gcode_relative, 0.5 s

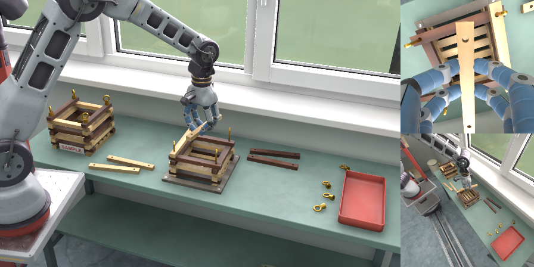R 749 356 884, -1 1 -100, -89 45 1, 12, tips 18 -14 146, 18 14 146, -18 14 146, -18 -14 146. Base. Camera 932 -828 1584, -13 85 -52, 99 16 0

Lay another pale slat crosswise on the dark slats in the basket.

G91 G1 X33.4 Y-13.5 Z-2.9 A-0.4 B0.1 C11.4 S0.0
